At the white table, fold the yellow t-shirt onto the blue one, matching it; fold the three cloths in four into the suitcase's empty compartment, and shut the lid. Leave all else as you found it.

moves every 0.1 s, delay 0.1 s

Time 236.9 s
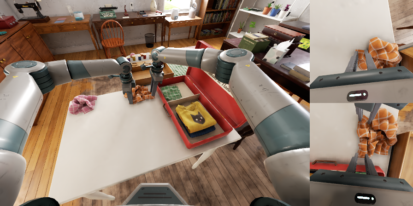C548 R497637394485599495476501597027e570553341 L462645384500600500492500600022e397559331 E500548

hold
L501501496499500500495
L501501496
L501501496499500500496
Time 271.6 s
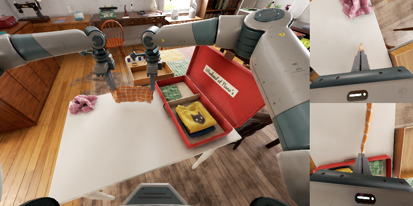C548 R498611375500600500500500600002e574528338 L442611376501600501500499600002e378539319 E500548

R502525494504500500500e500508502 L500526493504499501500
R503528487505500500500 L500528486505499501500
R502528481506500500500 L500528480506500500500e487511491
R503528476506500500500 L500527476506500500500
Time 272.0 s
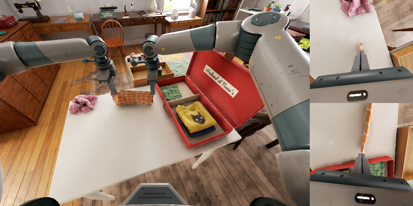C548 R498619373500600505500495600002e575530338 L443619373500600505500495600002e375542318 E500548

R502526474506500500500 L500526475506500500500
R503526473506500500500 L500525473506500500500
R502525473507500500500 L500525473506500500500
R502525472507500500500 L500524472507500500500
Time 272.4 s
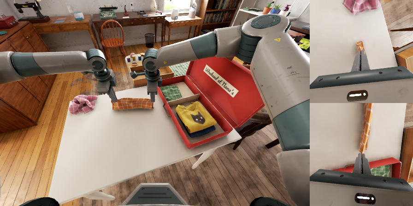C548 R498627365500599512500488599002e576531338 L442627366501599512500488599002e370545314 E500548

R502524472507500500500 L500524472507499501500
R502524472506500500500 L500524472507499501500
R503524472506500500500 L501524471507500501500
R503523472507500500500 L501523472507500500500
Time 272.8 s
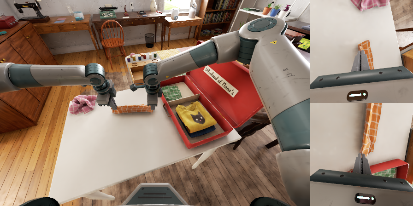C548 R499635357500598519500481598002e576533339 L442635358500598519500481598002e367550311 E500548

R502521473507500500500e491507502 L500521473506500500500
R502519475506500499500e490508503 L500518475506500500500e493513493
R502515480505500499500e492508503 L500514479505499500500
R502512484e492507502 L501510484
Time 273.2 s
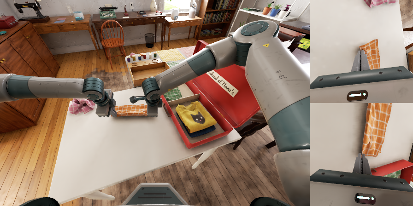C548 R499640351500597525500475597002e574534339 L442640351500597525500475597002e365554309 E500548

R502507490502500500500e495505501 L501507489
Re500505501 L501504494501500500500
L500501496
hold
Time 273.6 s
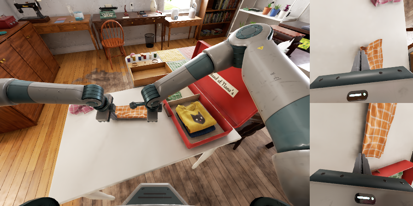C548 R499643348500596528500472596002e572537340 L443643348500596527500473596002e364556308 E500548

hold
hold
R502500498500500500505 L500500498500500501510
L500499498500500501505
R502500498500500500508 L501499498
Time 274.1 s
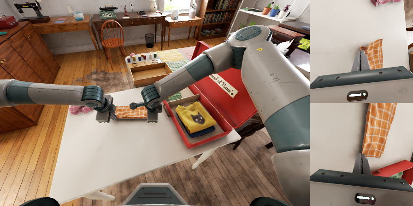C548 R499643348500596528500472596004e573538340 L442644348500596528500472596012e363556308 E500548

R501500497 L502499498
R501500496500500500507 L502499496500500500515
R501498492496500500500 L501498493496500500500
R501495489493500500504 L501495489493500500506
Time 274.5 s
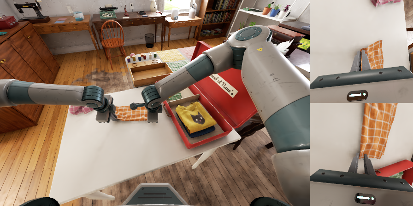C548 R499644347500596527500473596019e573538340 L442644348500596527500473596019e364556308 E500548

R499489489490500500500 L502489489490500500500
R498484491489500500503 L503484490490500500500
R497480494490500500500 L504480493490500500500
R497478496491500500500e503487497 L504478495491500500504
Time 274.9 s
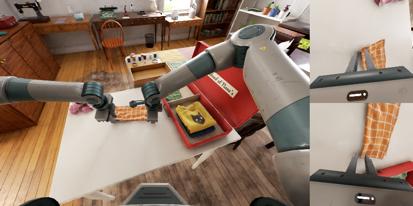C548 R499641345500598519500481598026e574536340 L443641345500598519500481598024e364554308 E500548

R497479497493500500500 L505479497492500500500
R498483498495500500500 L504482498
R499488498 L503487499497500500500
R500493499498500500500
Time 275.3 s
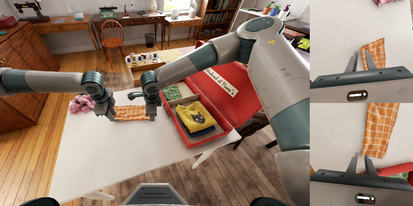C548 R497634344500600510500490600026e575531339 L444634344500600510500490600028e365549310 E500548

L501496499499500500500
hold
L501499499
hold
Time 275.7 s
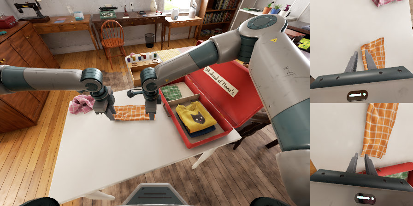C548 R497633344500600509500491600026e575531339 L444633344500600509500491600028e366548310 E500548

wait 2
R502499500500502500500 L500499501500497500500
R502498502500505501503 L500498502500494500500
R503497505500510501500 L500497504500490500500
R503496508499514501500 L500496505499486499500e502497502
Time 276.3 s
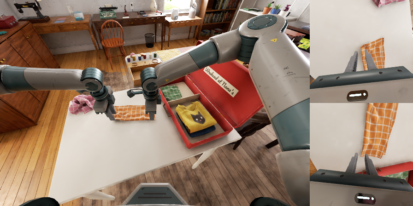C548 R498632344500600508503492600029e575531339 L444633344500600509497491600028e366549310 E500548

R504496511499518501500 L500496507499482499500
R504495513499521501500 L500496508499480499500
R504494514499522502500 L500496509499478499500
R503494514499523502503 L501496510499477499500
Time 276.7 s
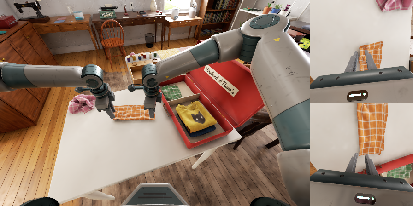C548 R498630348501600507522493597029e577530338 L443631347500600507478493597028e367547311 E500548

R503495514499523502500e500500501 L501496509498477498500
R502495513499523501500e499499501 L501497509498477498500
R502496513499523501500e498499501 L501497510499477498500
R501496513499524501500 L501499510499476499500
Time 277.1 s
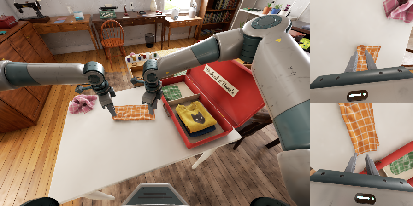C548 R499630353501600506546495589032e577531338 L443631350500600505454495589028e368548312 E500548

R500496513499524502500 L501499510499476499500
R499496513499523502503 L501499510499476499500
R498497512499523502500 L502499510499477499500
R497497512499523501500 L502499510499477499500
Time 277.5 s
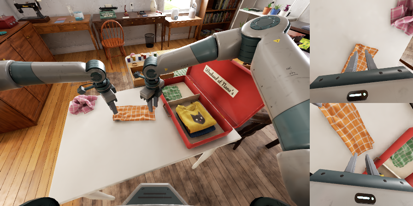C548 R499629357500600504567497574035e577531338 L443631353500600504432497574028e369549313 E500548

R496497512499523500500 L502500511499477499500
R496497513499524500500 L502501511499477500500
R496497513499524501500 L503502511499477500500
R497497513499523501503 L503502511499477500500
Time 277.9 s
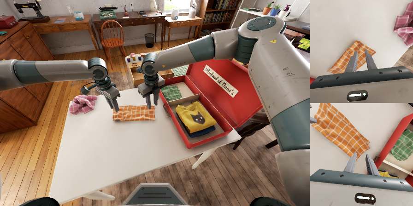C548 R498629361501600502584498555035e574532339 L444632357500600503416499554028e371549315 E500548

R497497513500523501500 L504503511499476500500
R497498512500523500500 L504504511499476500500e511502509
R496498512500524500500 L504505511499476500500
R496498512499523500500 L504505511500477500500
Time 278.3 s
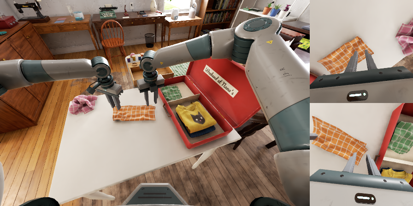C548 R496628365500600501594499535038e573532339 L445633360500600501406499534028e373550317 E500548

R497498512499522501500 L504505511500479499500
R497498511499519501500 L504504510500481499500
R498499508500516501500 L504503508500484500500
R498499505500512500500 L503503505500488500500
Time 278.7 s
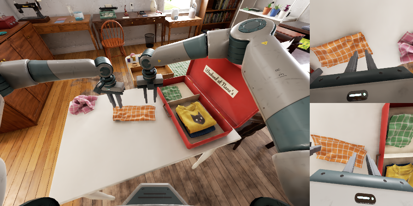C548 R495628369500600500599500511038e570533339 L446635364500600500401500511028e375552318 E500548

L502502503
R500499501
L501499500
L501498499500499500500
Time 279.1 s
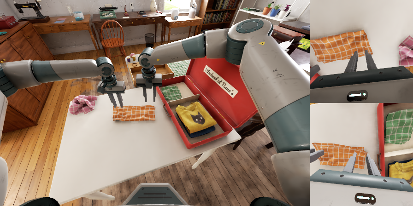C548 R494628370500600500600500500038e569533339 L446636366500600500400500500028e376553319 E500548

hold
L501499499
hold
L501501500
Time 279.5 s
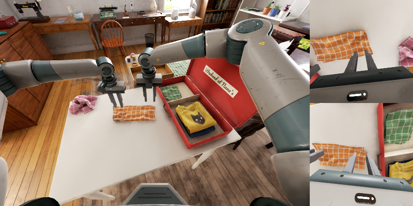C548 R494629371500600500600500500038e569533339 L446636366500600500400500500028e376553319 E500548

L502503500
L502507500
L502511499
L502514499
